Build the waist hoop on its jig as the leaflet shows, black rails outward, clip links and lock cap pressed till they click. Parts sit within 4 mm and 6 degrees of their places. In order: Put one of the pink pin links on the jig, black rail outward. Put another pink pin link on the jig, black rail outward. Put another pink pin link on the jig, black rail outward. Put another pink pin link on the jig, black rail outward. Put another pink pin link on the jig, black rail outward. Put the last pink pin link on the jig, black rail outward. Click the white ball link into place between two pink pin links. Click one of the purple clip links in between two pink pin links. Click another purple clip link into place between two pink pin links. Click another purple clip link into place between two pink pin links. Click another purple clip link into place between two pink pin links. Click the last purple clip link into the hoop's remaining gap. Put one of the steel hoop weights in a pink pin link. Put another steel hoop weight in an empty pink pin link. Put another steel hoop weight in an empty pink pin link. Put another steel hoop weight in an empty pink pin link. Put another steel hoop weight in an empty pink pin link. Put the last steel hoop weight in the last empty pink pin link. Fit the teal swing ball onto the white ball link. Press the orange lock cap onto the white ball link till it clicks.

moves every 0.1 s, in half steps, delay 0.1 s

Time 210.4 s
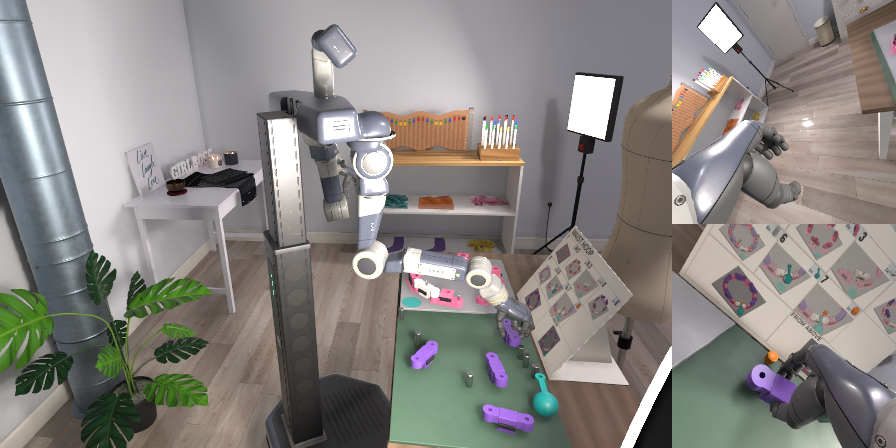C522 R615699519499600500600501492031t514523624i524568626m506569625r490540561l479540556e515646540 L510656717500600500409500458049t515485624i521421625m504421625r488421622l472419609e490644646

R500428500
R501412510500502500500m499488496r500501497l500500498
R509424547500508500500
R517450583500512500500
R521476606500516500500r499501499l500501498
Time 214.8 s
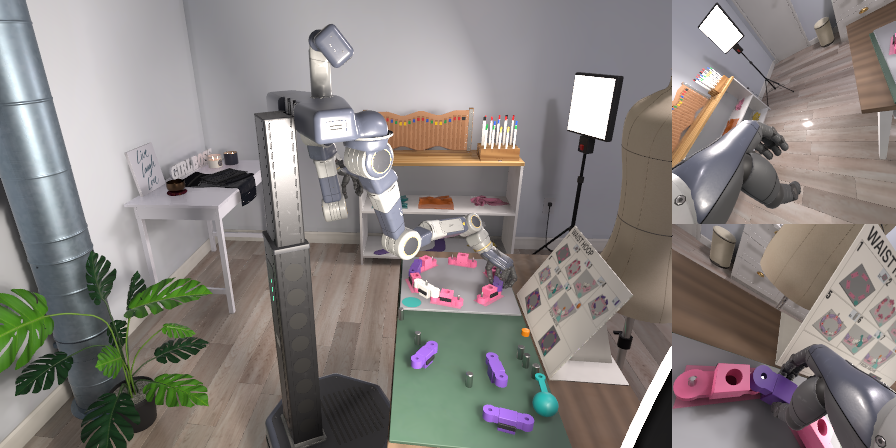C522 R629697588502600500590499456030t512522624i522567625m506568624r490543556l478542551e540640555 L509656717500600500409500458049t515485624i521421625m504421625r488421622l472419609e490644645

hold
R494538496
R494528496
R494518496
R494510496
R494502496
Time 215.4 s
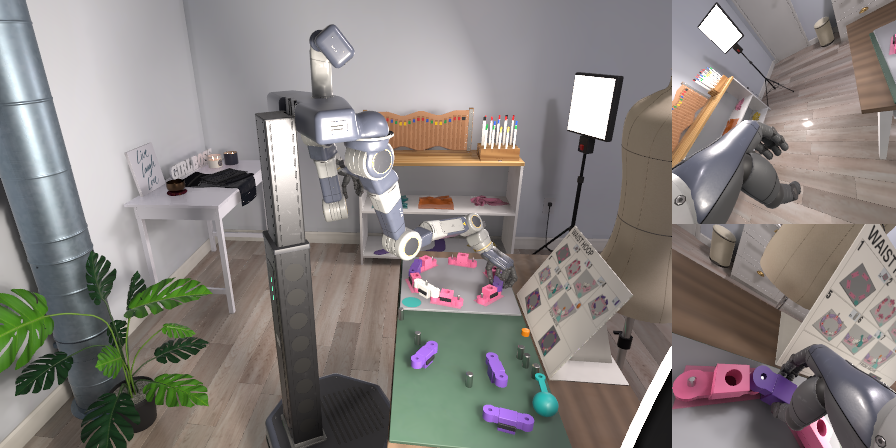C522 R629697588501600500590499456030t512522624i522567625m506568624r490543556l478542551e540640555 L510656717500600500409500458049t515485624i521421625m504421625r488421622l472419609e490645646

R494496496
R494492498
R496490498
hold
hold
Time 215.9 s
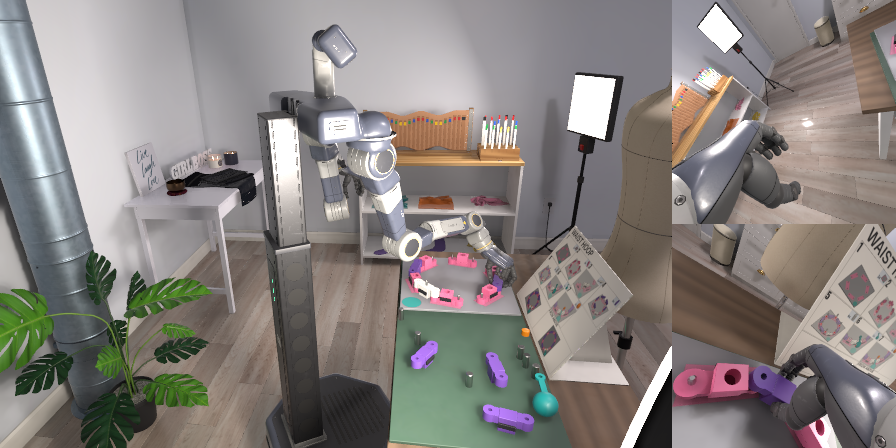C522 R629696587500600500590500456030t513522624i522567625m506568625r490543556l478542551e539640554 L510656717500600500409500458049t515485624i521421625m504421625r488421622l472419609e491645646

hold
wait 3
R498504498t503527492i500486496m500488495
R498510498t499500500i500499500m500499500
Rt500499500i499501500m500501500
Rt500498500i499503500m500503500
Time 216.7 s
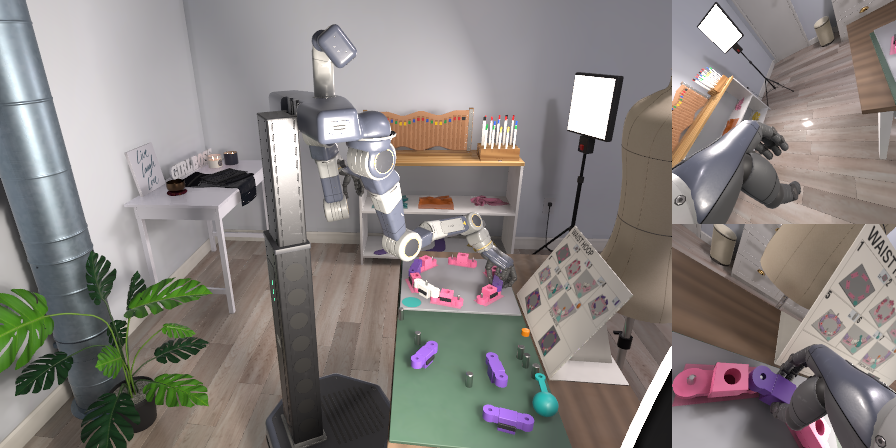C522 R629697587500600500590500456032t513521624i523567626m506568625r490543556l478542551e539640554 L510656717500600500409500458049t515485624i521421625m504421625r488421622l472419609e490644646

Rt500498500i499504500m500504500
Rt500494499i500508500m500508500r500499502l500499501
R500498498t501493500i501509500m500509500r500500504l500500503
R500490498t502496500i501506500m500505500r500499503l500499503
R498472498t502500500r500497504l501497504
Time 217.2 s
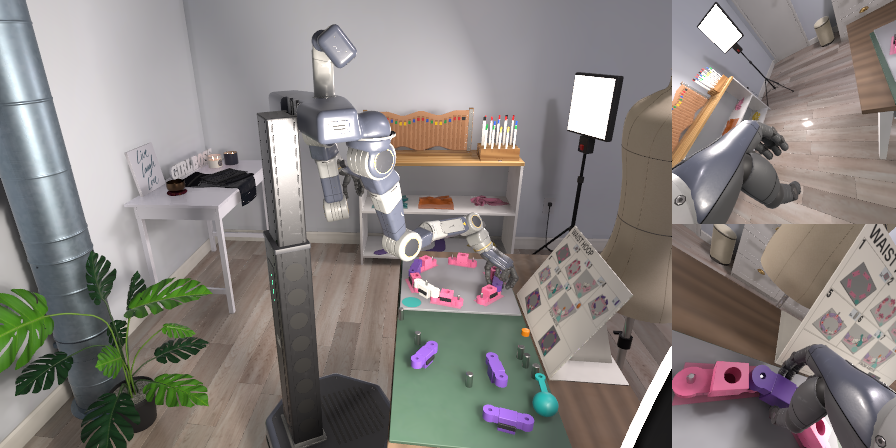C522 R629697587500600500590500456047t513514624i522576626m506577625r490542558l478541552e539640554 L510656717500600500409500458049t515485624i521421625m504421625r488421622l472419609e490645646

R496454496i501500499r500497504l501498504
R491434481500498500500l501499503
R485428459500496500500t500501500i501500500r500500502
R473452422500492500500r500500502l500500502
R463482391500488500500
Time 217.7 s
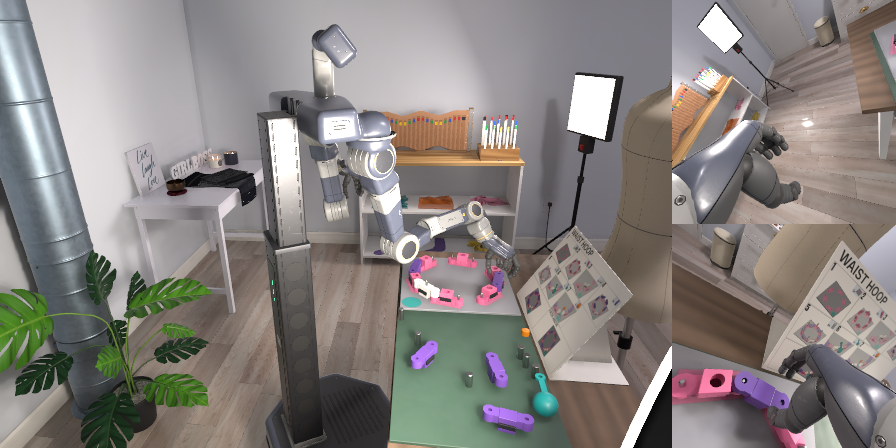C522 R627684583500600500590500457049t515514624i524578625m506579625r490539563l479539558e536642552 L510656717500600500409500458049t515485624i521421625m504421625r488421622l472419609e490644646

R460496379500486500500r500500502
R458498377500486500500r500501501l500500501
R458500379500486500500
R457502381500486502500
R457500381500486502500
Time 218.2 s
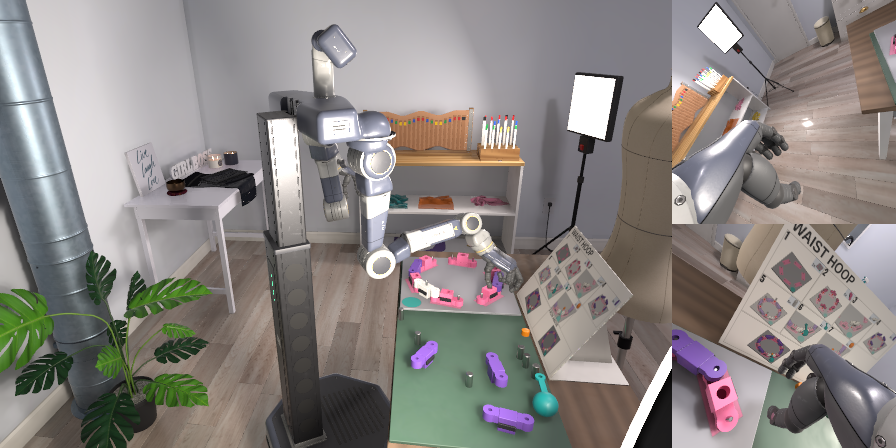C522 R617681552500600500595500469049t515515624i524578625m506579625r490540566l479539560e517646539 L510656717500600500409500458049t515485624i521421625m504421625r488421622l472419609e490644646

R458500379500486500500
R458500379500486500500
R458500379498486500500
R460500379498486500500
R459500381500486500500
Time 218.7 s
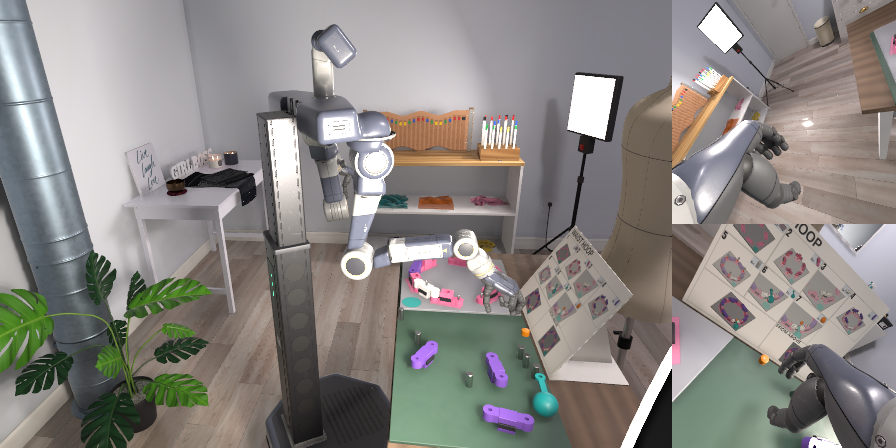C522 R605681519500600500598500481049t515515624i524578625m506579625r490540566l479539560e505645539 L510656717500600500409500458049t515485624i521421625m504421625r488421622l472419609e491644646

R457500381500484500500
R457500383500484500500
R463506395500488500500
R469516414498490500500
R481526445498492500500
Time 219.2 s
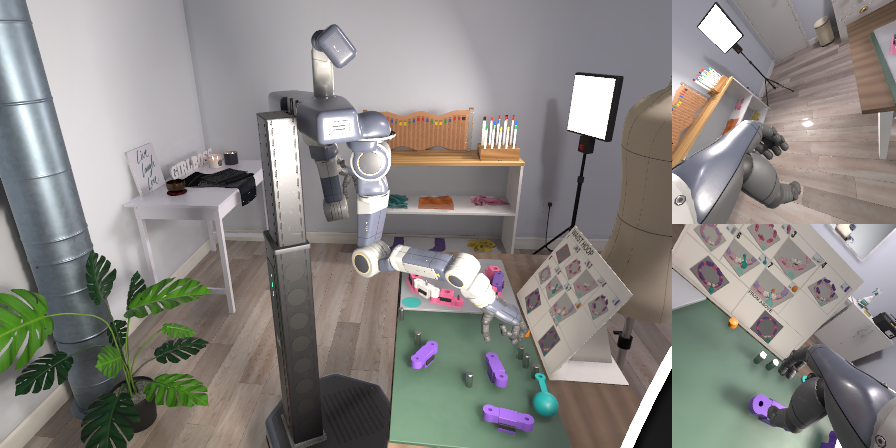C522 R595682488500600501600500494049t515515624i524578625m506579625r490540566l479539560e518646541 L510656717500600500409500458049t515485624i521421625m504421625r488421622l472419609e491644646

R490530475
R494520494
hold
hold
hold
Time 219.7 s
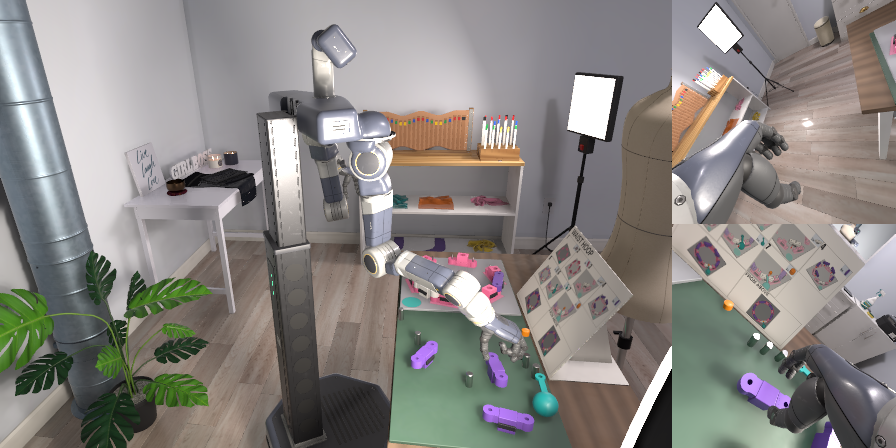C522 R592687480500600500600500498049t515515624i524578625m506579625r490540566l479539560e523645540 L510656717500600500409500458049t515485624i521421625m504421625r488421622l472419609e490644646

hold
hold
R498500500
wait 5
R500512500
R500526502
R500536502
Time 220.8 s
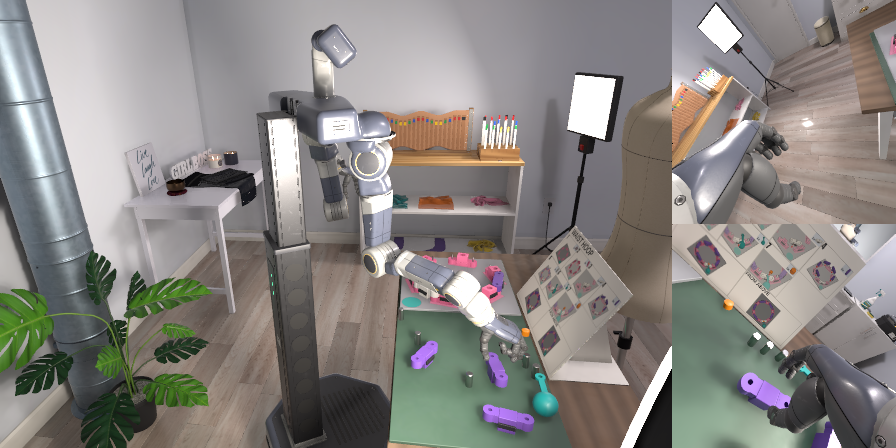C522 R592688480500600500600500497049t515515624i524578625m506579625r490540566l479539560e523645540 L510656717500600500409500458049t515485624i521421625m504421625r488421622l472419609e490644646

R498542500
R498538500500500500500
R498528498
R498514498
hold
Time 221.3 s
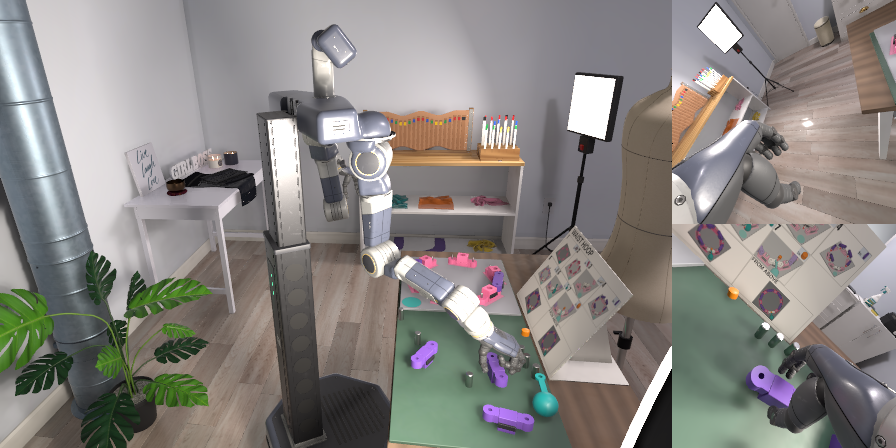C522 R592698481500600500600500498049t515515624i524578625m506579625r490540566l479539560e522645540 L510656717500600500409500458049t515485624i521421625m504421625r488421622l472419609e490644646

hold
hold
R498502500t500504500i500495500m500496500
R498504500t500505500m500495500
Ri500495500m500495500
Rt500504500i500494500m500495500
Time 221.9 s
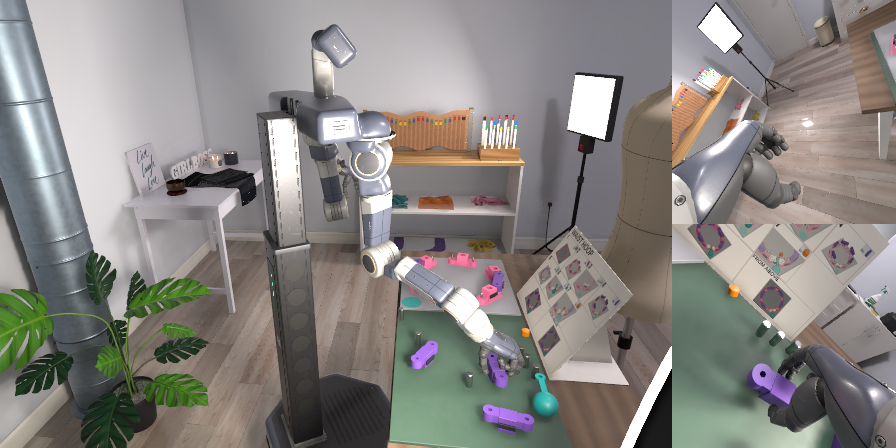C522 R592699481500600500600500497043t515518624i524575626m506575625r490540566l479539560e522645540 L510656717500600500409500458049t515485624i521421625m504421625r488421622l472419609e490644646

Rt500503500i500495500m500495500
Rt500503500i500494500m500495500
Rt500499500i500499500m500495500
Rt500506499i499497499m500498499
Rt501517497i499492498m500495498r500500498l500500498
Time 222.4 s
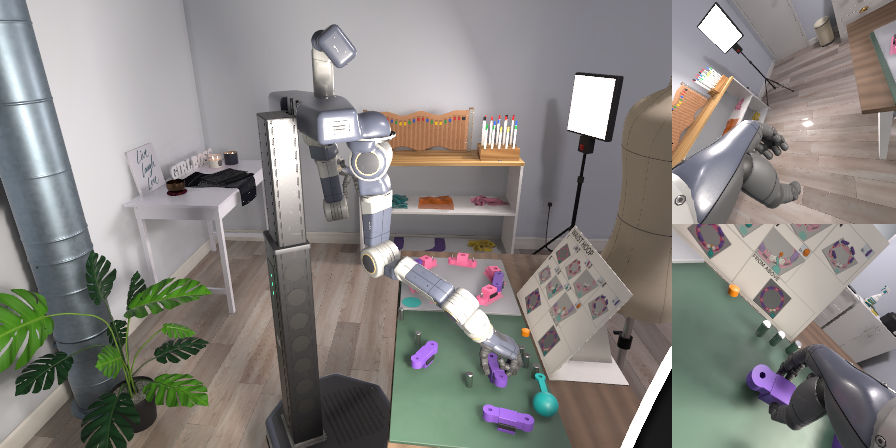C522 R592699481500600500600500497035t515519624i524569626m506569626r490540566l479539560e522645540 L510656717500600500409500458049t515485624i521421625m504421625r488421622l472419609e490644646

Rt502527493i498488497m500491496r500500497l501500497
Rt503527492i498487496m499489495
R500500500t503527492i498485496m499487495r500500497l501501497
R500496500r500500497
R498476500m500487496l500500498
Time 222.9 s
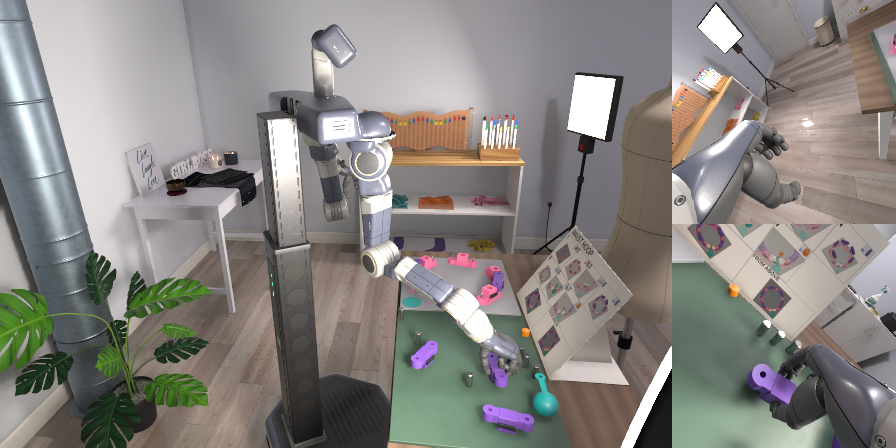C522 R592699481500600500600500497031t515523624i523569625m506569625r490540562l479539556e522645540 L510656717500600500409500458049t515485624i521421625m504421625r488421622l472419609e490644646

R498452500r500500497l500500498
R500424504
R503408516500498500500r500501497l500501498
R513426555500492500500
R522458596502488502500
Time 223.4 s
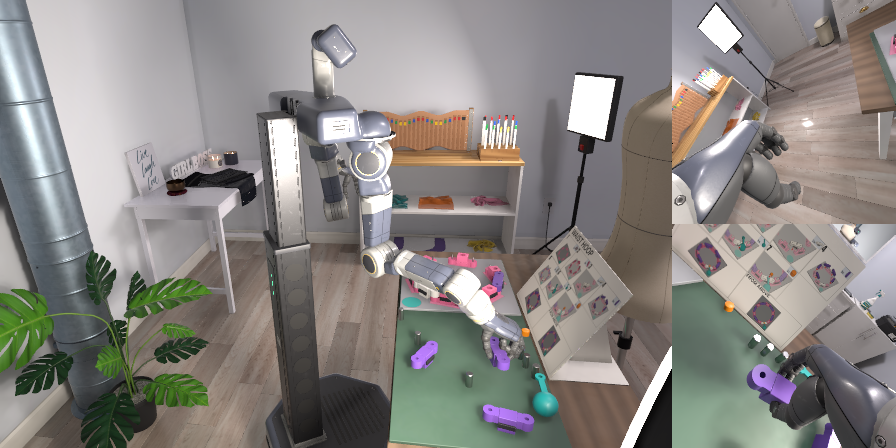C522 R593684482500600500600500498031t515522624i523568625m506569625r491540558l479540553e522645540 L510656717500600500409500458049t515485624i521421625m504421625r488421622l472419609e490644646

R527482618502486500500r499501499l500501499
R528494624500484500500
R528498626500484500500
R528500624502484500500r500501499l500501499
R526500624502484500500
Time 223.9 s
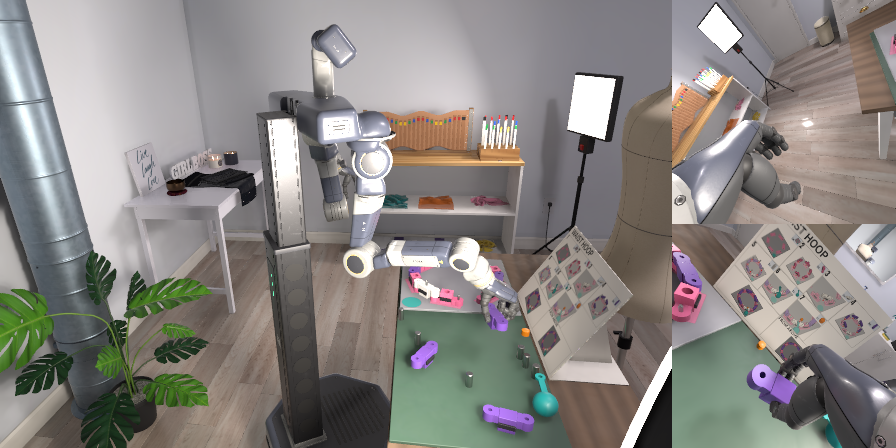C522 R600678513499600499599501511031t515522624i523568625m506569625r490542557l478541552e508645540 L510656717500600500409500458049t515485624i521421625m504421625r488421622l472419609e490644646

R528500624502484498500
R528500624500484498500
R528498624500484500500
R528498624502484500500
R528498622502484498500
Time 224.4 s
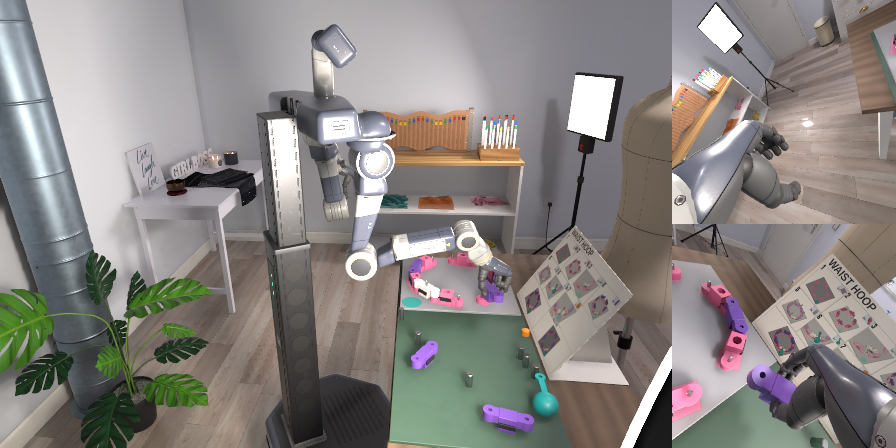C522 R608679547499600499597501526031t515522624i523568625m506569625r490542556l478542551e509645538 L510656717500600500409500458049t515485624i521421625m504421625r488421622l472419609e490644646

R528498622500484498500
R528498624500484500500
R526498624502484500500
R526498622502484500500
R528498622500484498500
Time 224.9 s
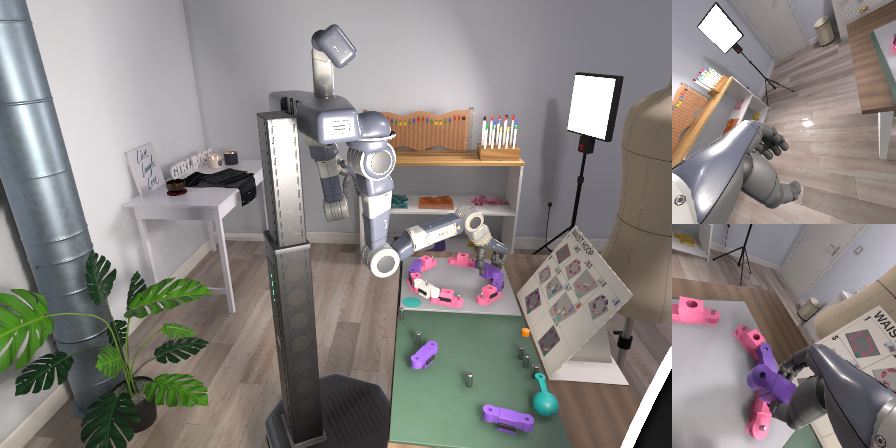C522 R616679582499600500591501540031t515522624i523568625m506569625r490542556l478542551e523645542 L510656717500600500409500458049t515485624i521421625m504421625r488421622l472419609e490645646

R528498622500484498500e563480552
R528498624502484498500
R526504620502484500500
R522526594500488500500
R514546565502492498500
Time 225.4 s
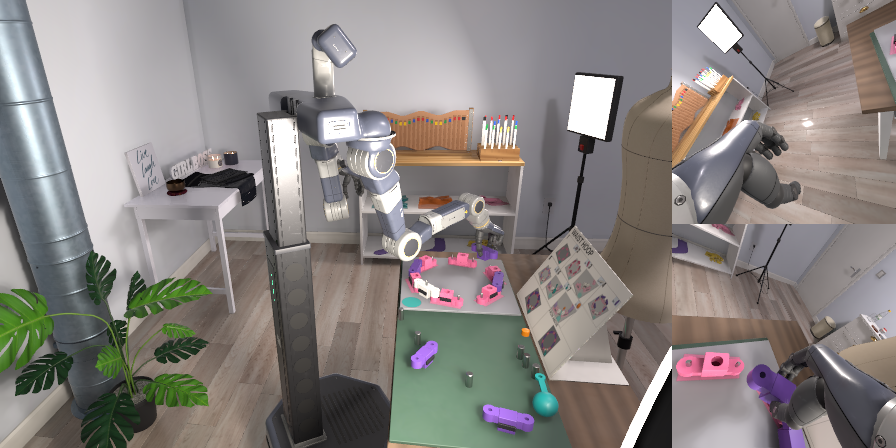C522 R624679616499600499584501554031t515522624i523568625m506569625r490542556l478542551e541639556 L510656717500600500409500458049t515485624i521421625m504421625r488421622l472419609e490644645

R506550530502494498500
R502540506
R498524496
R498508494
hold
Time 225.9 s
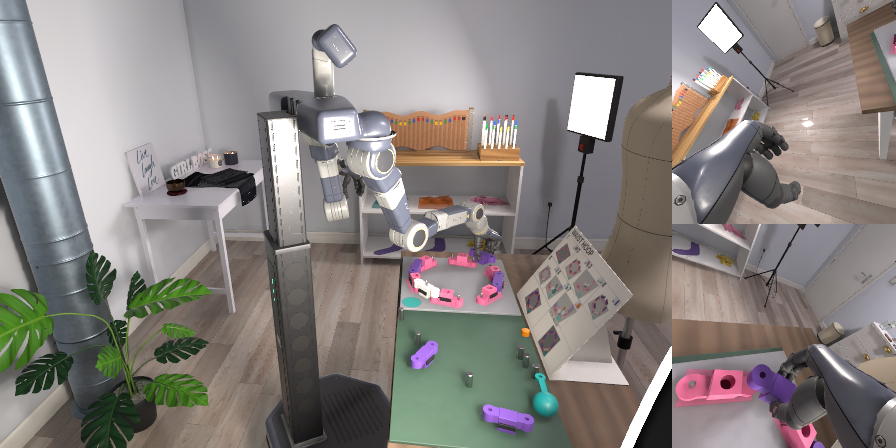C522 R626690625499600500582501558031t515522624i523568625m506569625r490542556l478542551e545636560 L510656717500600500409500458049t515485624i521421625m504421625r488421622l472419609e490644645

hold
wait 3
R498498496
hold
hold
hold
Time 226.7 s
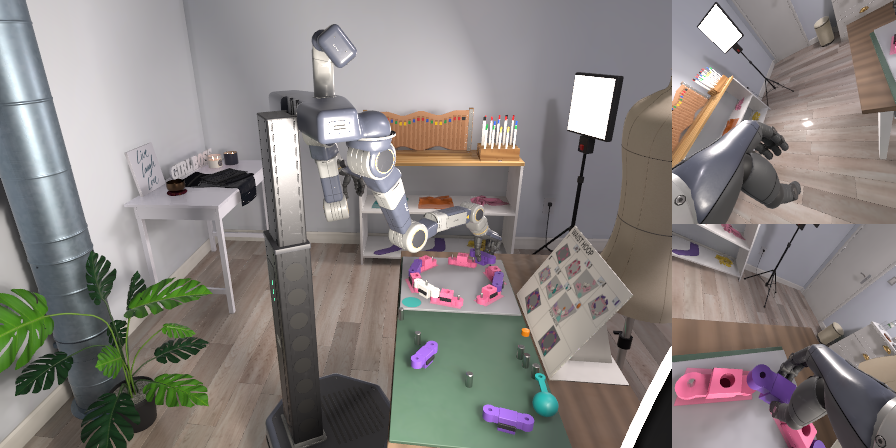C522 R626690625500600500582500558031t515522624i523568625m506569625r490542556l478542551e545636560 L510656717500600500409500458049t515485624i521421625m504421625r488421622l472419609e490644645

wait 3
R498502498
R496508498
R496512498
R498514498
R500514498
R500512498
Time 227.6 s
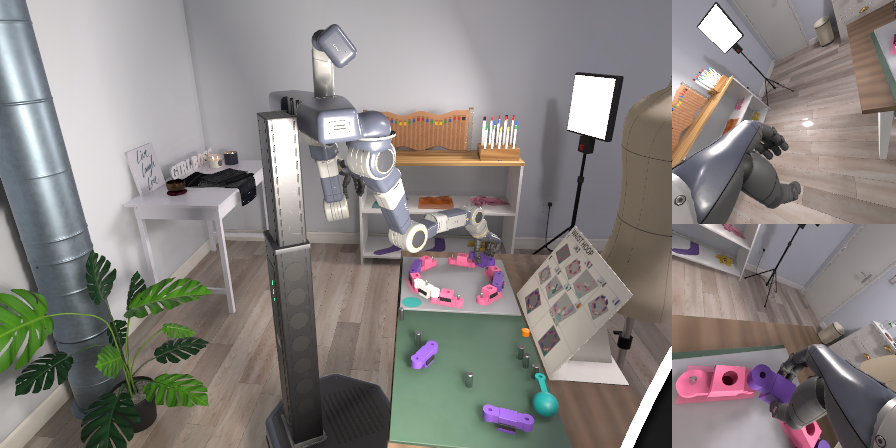C522 R626693624500600500582500558031t515522624i523568625m506569625r490542556l478542551e545637560 L510656717500600500409500458049t515485624i521421625m504421625r488421622l472419609e490644645

R498506498
hold
hold
hold
R498504498t504532489i499483495m499485494r500501500
R498508498t506544480i497477492m499478490
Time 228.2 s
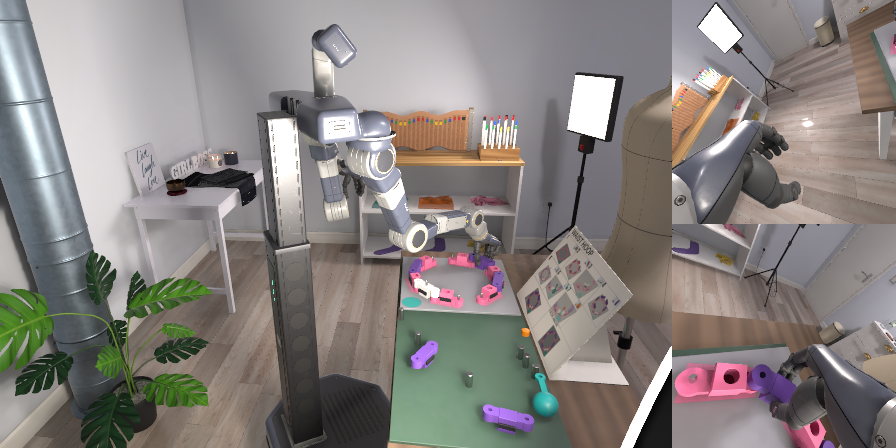C522 R626695625500600500582500558031t515522624i523568625m506569625r490542556l478542551e545636560 L510656717500600500409500458049t515485624i521421625m504421625r488421622l472419609e490644645

R500510498t506546479i497476491
R500510498t506547478i496474491m499476489
R498516498
R498524498
R496532496
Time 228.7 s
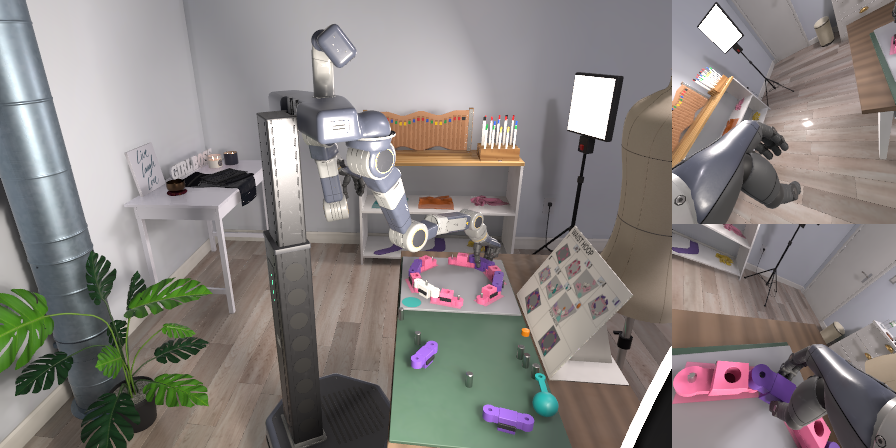C522 R626697625500600500582500558030t515522624i523568625m508568625r490543556l478542551e545636560 L510656717500600500409500458049t515485624i521421625m504421625r488421622l472419609e490644645

R496540496
R496540496
hold
hold
R494526494
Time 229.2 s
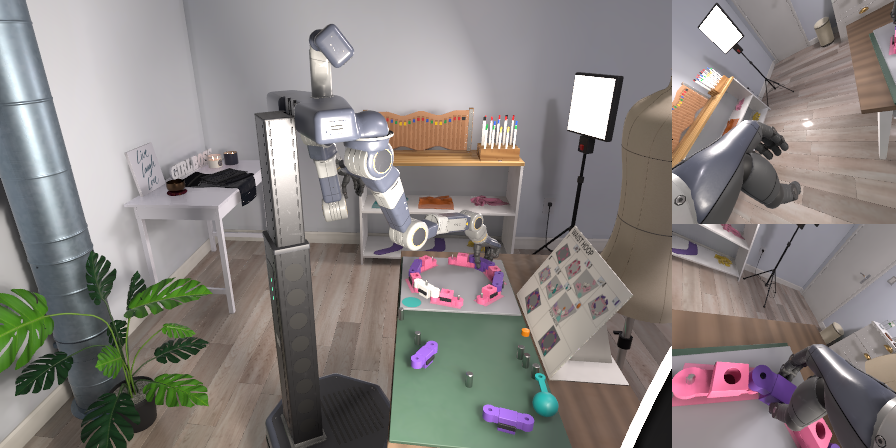C522 R627697625501600501582499557030t515520624i522565625m508566624r490543556l478542551e546635561 L509656717500600500409500458049t515485624i521421625m504421625r488421622l472419609e490644645

R492516494
R494508494
R494498494
R494492496
R494488496
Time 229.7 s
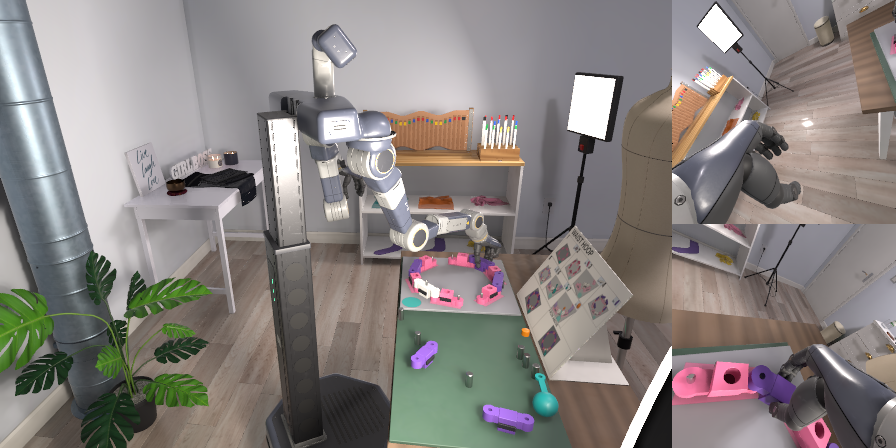C522 R626697625499600500582501558030t515521624i522566625m508566624r490543556l478542551e545636560 L510656717500600500409500458049t515485624i521421625m504421625r488421622l472419609e490644646

hold
R498494498
Ri498475490
hold
hold
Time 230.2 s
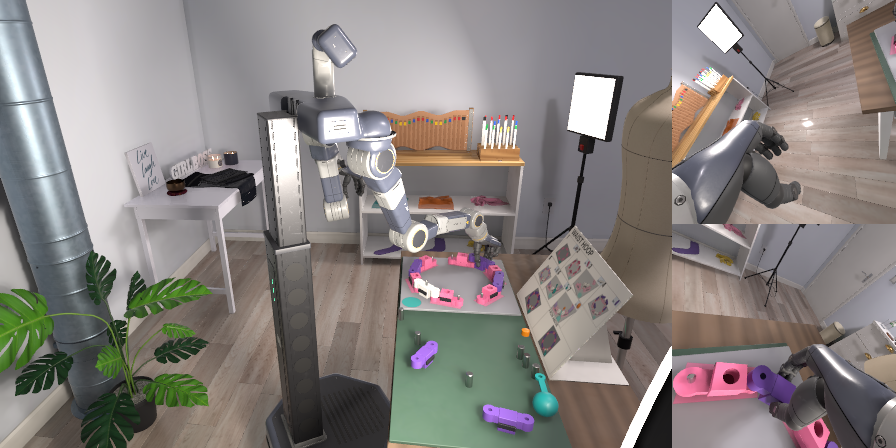C522 R626696625500600500582500558030t515521624i524566625m508566625r490543556l478542551e545636560 L510656717500600500409500458049t515485624i521421625m504421625r488421622l472419609e490644646

hold
hold
hold
R498504498t503527492i498487496m498488495
R498508498t501500500i500499500m500499500
Rt500499500i500501500m500501500
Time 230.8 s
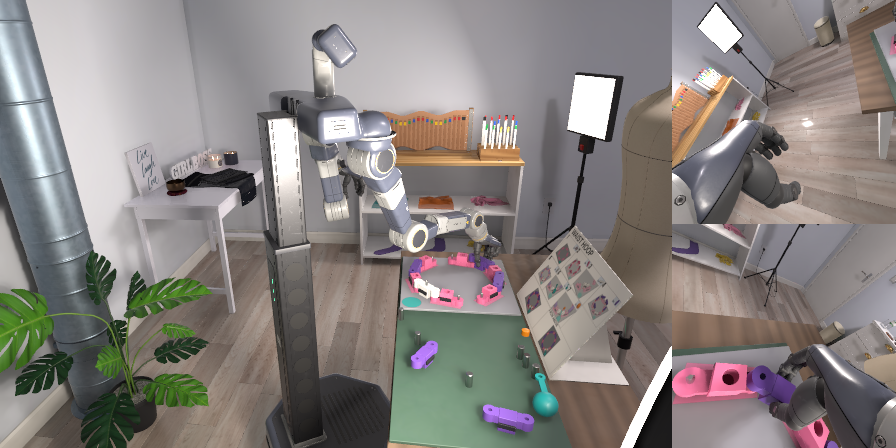C522 R626696625500600500582500558031t515521624i524566625m509567625r490543556l478542551e545636560 L510656717500600500409500458049t515485624i521421625m504421625r488421622l472419609e490644646

Rt500498500i500502500m501502500
R496500498t500497500i500503500m500503500
Rt500495500i500508500m500508500r500499502l500499501
R498498498t500494499i499511499m499511500r500500504l501498505
R500490498t500497499i499508499m498507500r500499504l500499503
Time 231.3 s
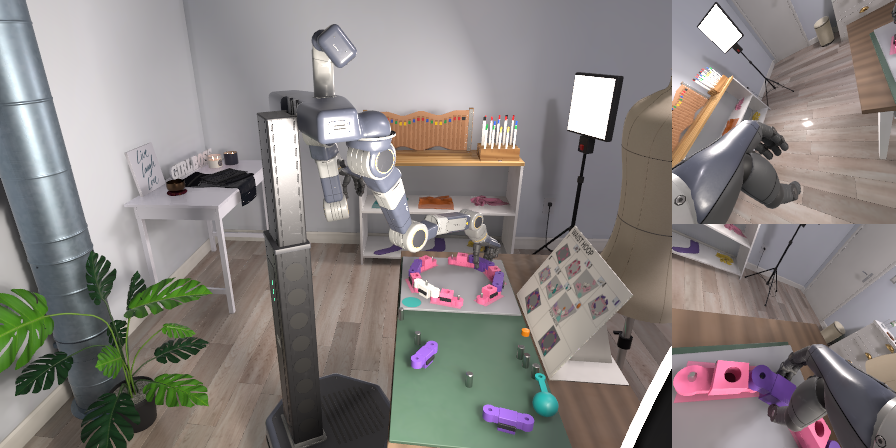C522 R626697625500600500582500558041t515516625i525571626m509572625r490543556l478542551e545636560 L510656717500600500409500458049t515485624i521421625m504421625r488421622l472419609e490644645

R500470498t500501500i499503500r500497504l501498505
R496450494500502500500r500498504l500499504
R485434477500508500500r500499505
R473430456500514500500l500500502
R455452425500522500500
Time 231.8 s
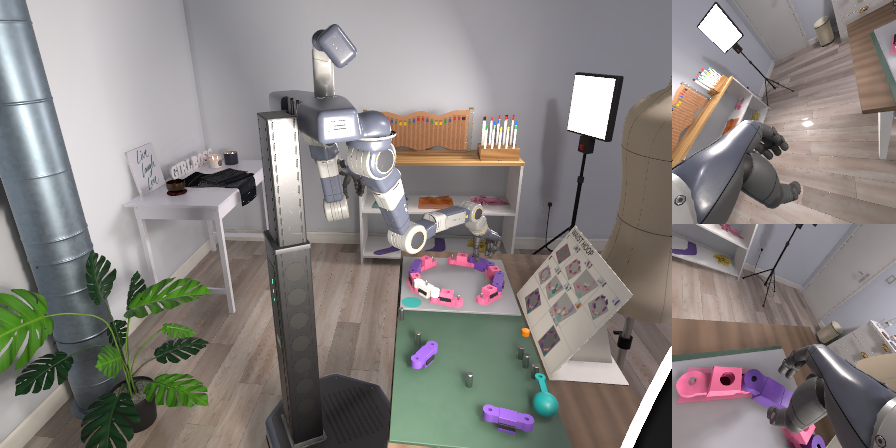C522 R625687623500600500583500556049t515514624i523579625m507579625r490540564l478539558e543638558 L510656717500600500409500458049t515485624i521421625m504421625r488421622l472419609e490644645

R438482398500530500500r500500501l501500501
R429498383500534502500
R427500383500536502500
R429502383500536500500
R429502383500536500500
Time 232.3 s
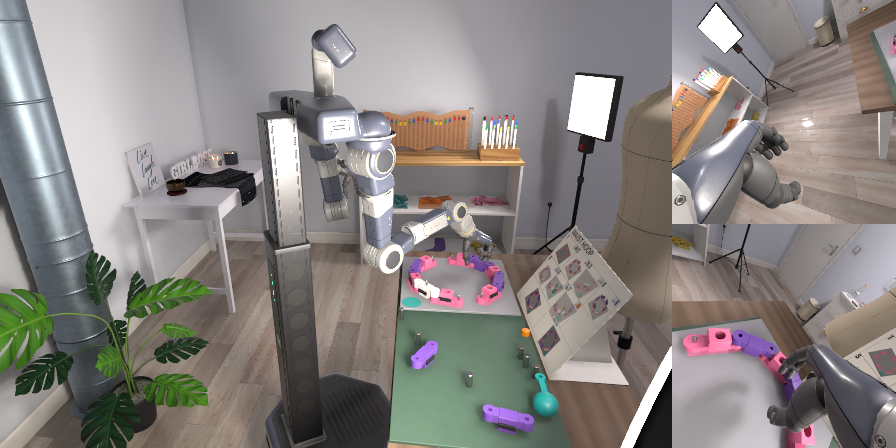C522 R609681597500600501595500531049t515515624i523579625m507579625r490540566l479539559e522645543 L510656717500600500409500458049t515485624i521421625m504421625r488421622l472419609e490644646

R429502383498536502500
R429502383498534502500
R429502383500534502500
R429500383500536500500
R429500385498536500500
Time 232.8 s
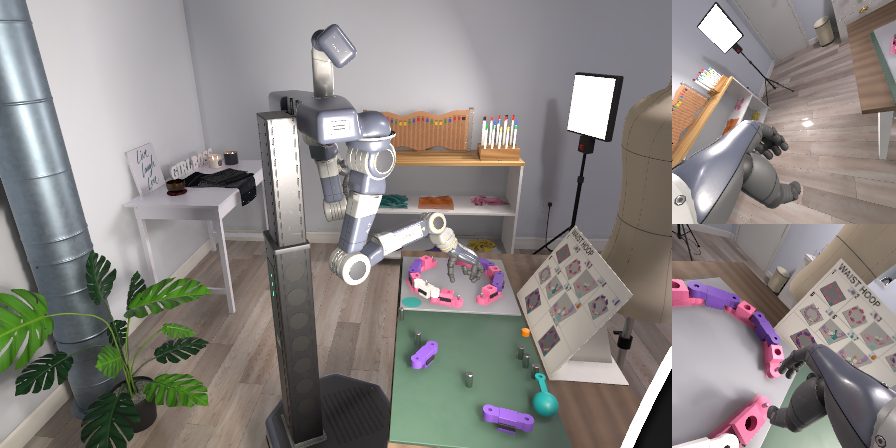C522 R590681566500600501600500499049t515515624i523579625m507579625r490540566l479539559e497642525 L510656717500600500409500458049t515485624i521421625m504421625r488421622l472419609e490644646

R429502385498536502500
R429502385500534502500e412442470
R429500387500534500500e413434480
R429500387500536500500e418432495
R429500385500536500500e428432505
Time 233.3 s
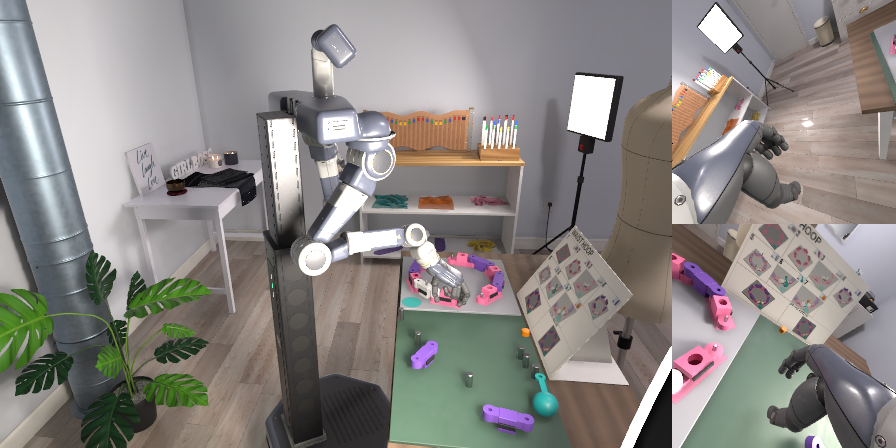C522 R571681535500600501594500466049t515515624i523579625m507579625r490540566l479539559e471627516 L510656717500600500409500458049t515485624i521421625m504421625r488421622l472419609e490644646

R431500385498534500500
R431502389498534502500
R438508402500530502500
R449516417500526500500
R467526446498516500500
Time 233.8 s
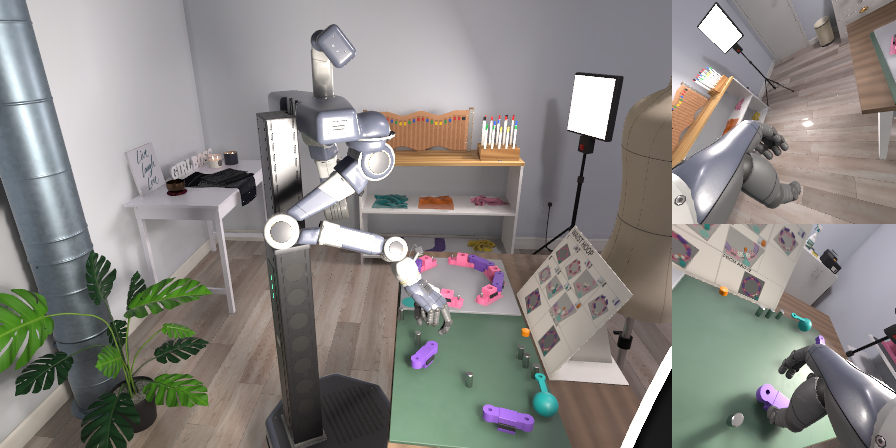C522 R552682505500600501579501438049t515515624i523579625m507579625r490540566l479539559e455610519 L510656717500600500409500458049t515485624i521421625m504421625r488421622l472419609e490644646

R485532477498506500500
R496522494500502500500
hold
hold
R500500500
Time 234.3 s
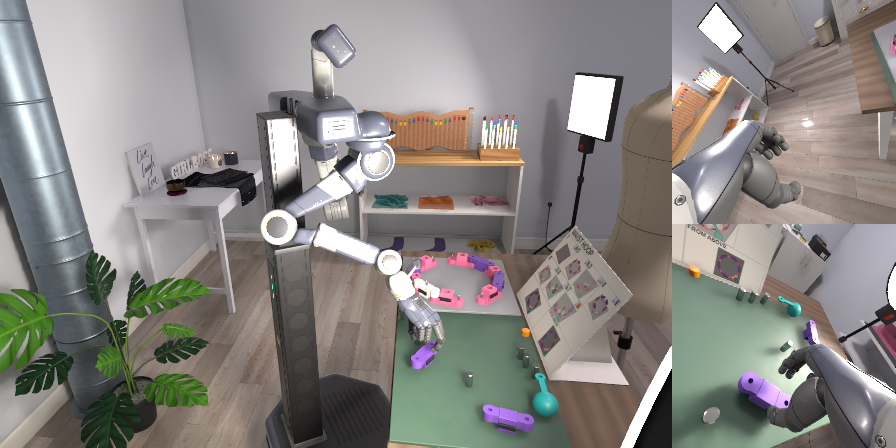C522 R548687498500600501573500432049t515515624i523579625m507579625r490540566l479539559e454610522 L510656717500600500409500458049t515485624i521421625m504421625r488421622l472419609e490644646

hold
hold
hold
R500502500
hold
R500500500
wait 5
R502512498e504504496
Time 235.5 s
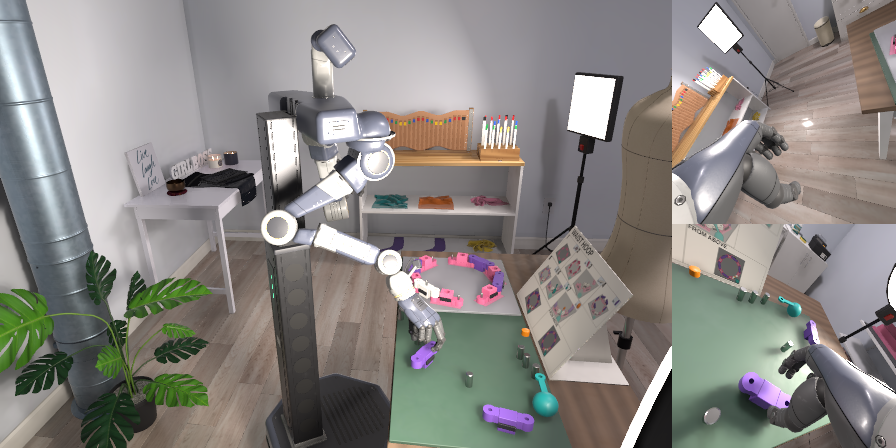C522 R548687498500600500574500432049t515515624i523579625m507579625r490540566l479539559e454610522 L510656717500600500409500458049t515485624i521421625m504421625r488421622l472419609e490644646

R502526496498500500500e508512499
R502538496e510518505
R500542498e511520511
R500536500e509516511
R498526500e507512508
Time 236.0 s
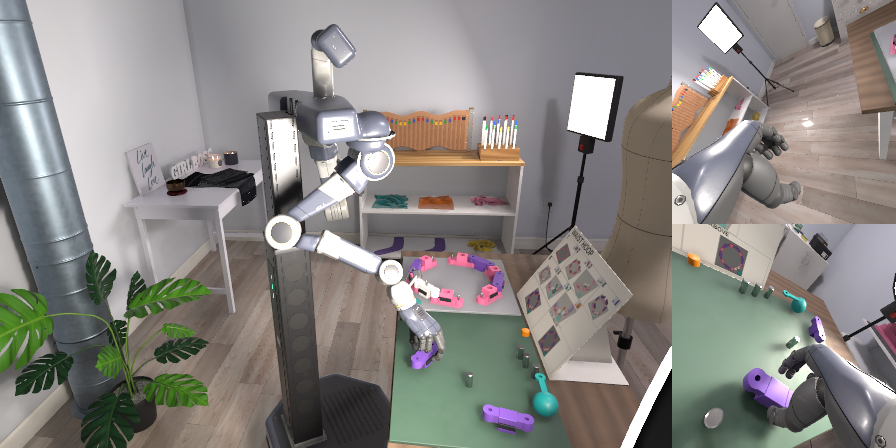C522 R548696498500600500574500432049t515515624i523579625m507579625r490540566l479539559e456614522 L510656717500600500409500458049t515485624i521421625m504421625r488421622l472419609e490644646

R498514500e504506504
Re500502502
hold
hold
R500502498t500504500i500496500m499496500
R500506498t500505500i500495500m499495500
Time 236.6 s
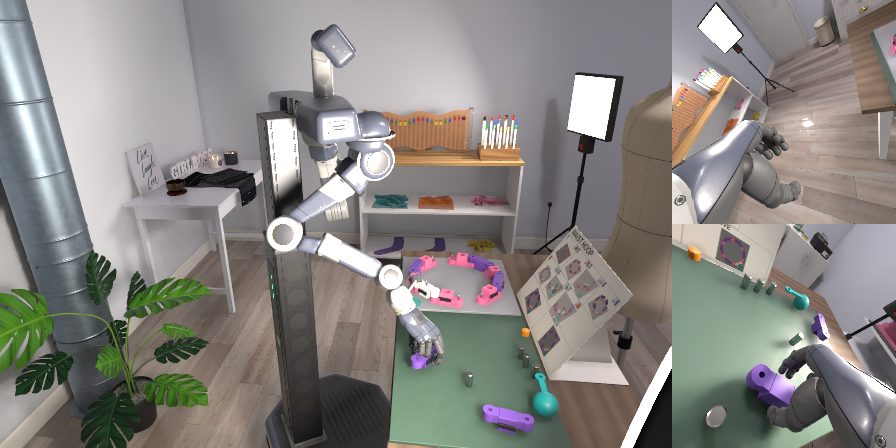C522 R548698498500600500574500432049t515515624i523578625m507579625r490540566l479539559e457615524 L510656717500600500409500458049t515485624i521421625m504421625r488421622l472419609e490644646

Rt500505500i500495500m500495500
Rt500504500i500495500m500495500
R500500500t500504500i500495500m500495500
Rt500504500i500495500m500495500
Rt500499500i500499500m500498500
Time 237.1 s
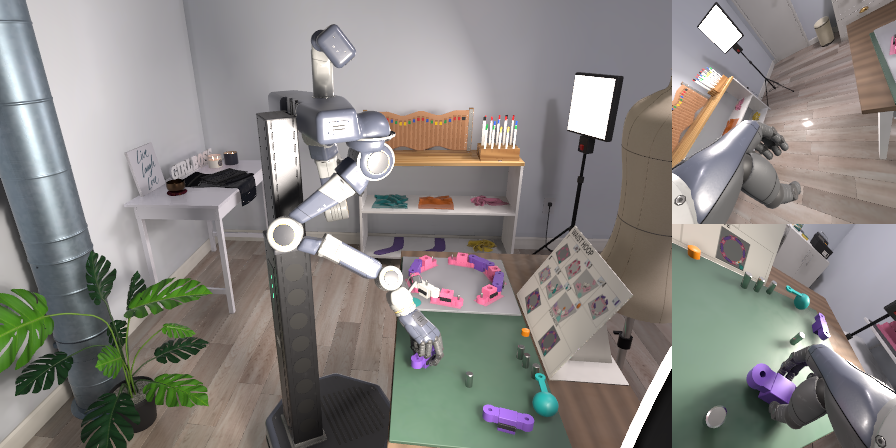C522 R548699498500600500574500432035t515521625i523570626m506571625r490540566l479539559e458616524 L510656717500600500409500458049t515485624i521421625m504421625r488421622l472419609e491644646

Rt501510498i500495499m500496499r500500499l500500499
Rt502520495i499491497m500492497r500500497l500500497
Rt502528491i499487496m500488495
Rt502527492r500500497l501500497
Ri498486497m499487496r500500497
R500496500r500500497l501501498
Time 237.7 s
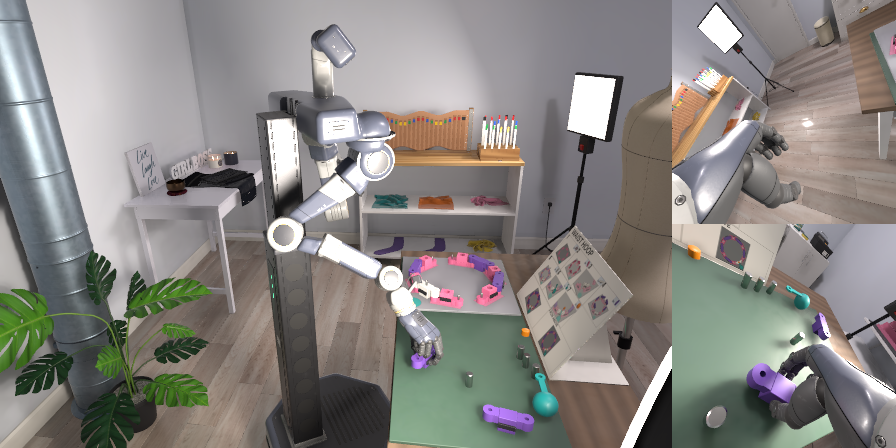C522 R548699498500600500574500432031t515523624i524569625m507570625r490540563l479539556e458616524 L510656717500600500409500458049t515485624i521421625m504421625r488421622l472419609e490644646

R500476500r500500497l500500498
R500452500
R500424504500496500500t503527492i499486496r500501497l500500498
R503408514500490500500
R517428553500474500500
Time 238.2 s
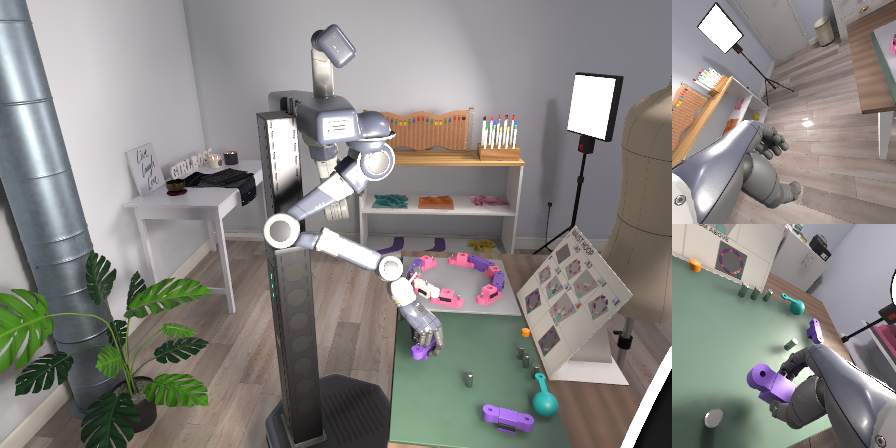C522 R549689498500600500574500433031t515523624i523569626m506569625r491540559l479540553e455611522 L510656717500600500409500458049t515485624i521421625m504421625r488421622l472419609e490644646

R530460596502454500500r499501499l500501499e505482456
R537482617500444500500e523502449
R538494623500440500500
R538500623502440500500r500501499l500501499
R538502623502440500500
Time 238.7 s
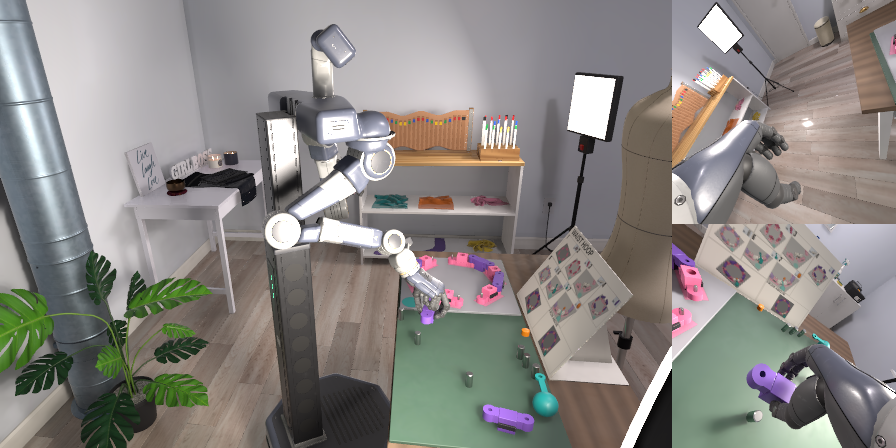C522 R556678523500600499595500469031t515523624i524569625m506569625r490542557l479541552e457608510 L510656717500600500409500458049t515485624i521421625m504421625r488421622l472419609e490644646

R538502623502440500500
R538500623502440500500
R538498623500440500500
R538498623500440500500
R536500623502440500500
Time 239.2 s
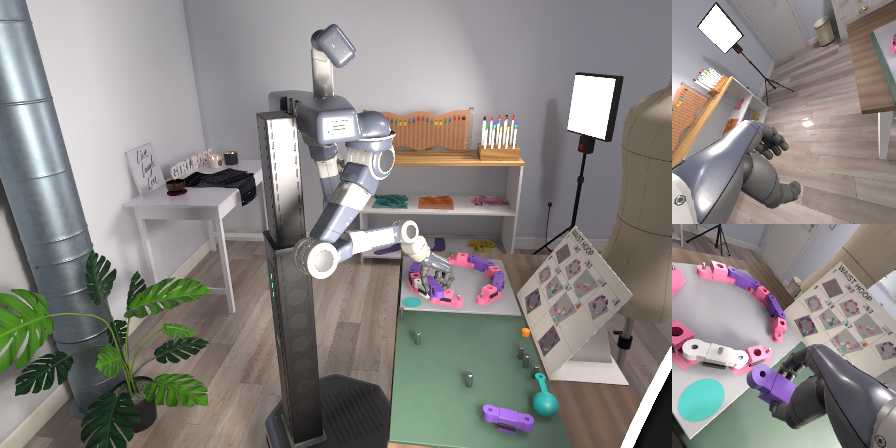C522 R567679557500600499597500525031t515523624i524569625m506569625r490542556l478542551e480625501 L510656717500600500409500458049t515485624i521421625m504421625r488421622l472419609e490644646

R536500623502440500500
R536498623500440500500
R536498623500440500500
R538498621502442498500
R538498621502442498500
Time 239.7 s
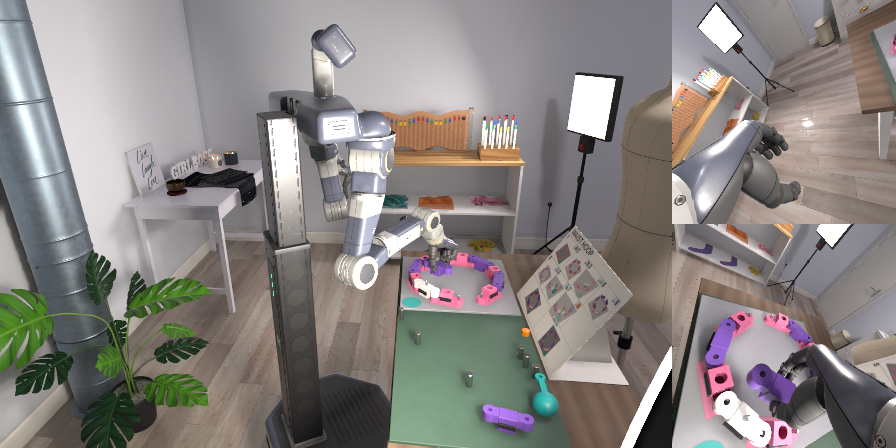C522 R577679591499600499568501574031t515523624i524569625m506569625r490542556l478542551e505643520 L510656717500600500409500458049t515485624i521421625m504421625r488421622l472419609e490644646

R536498621500440498500
R538498623502440498500
R538498623502440500500
R537502617502442500500
R530522592502452498500e568456591
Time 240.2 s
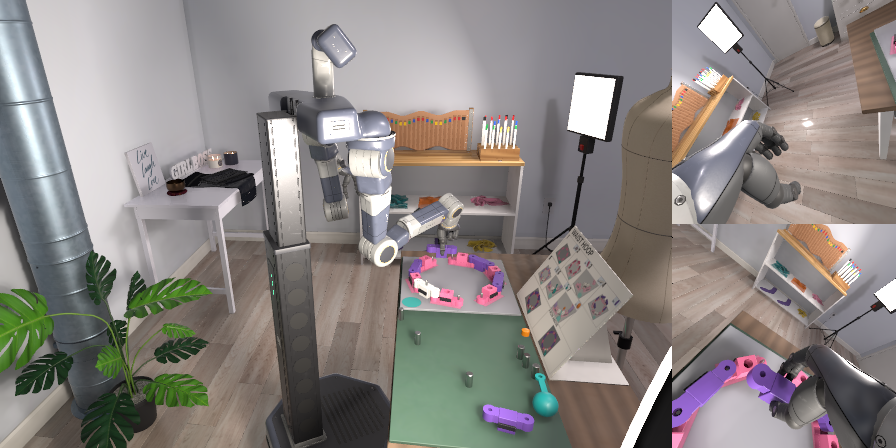C522 R588679625499600499518501598031t515523624i524569625m506569625r490542556l478542551e524643558 L510656717500600500409500458049t515485624i521421625m504421625r488421622l472419609e490644645

R520544563502466496500
R510550531500484498500
R504542504500496498500
R500524494
hold
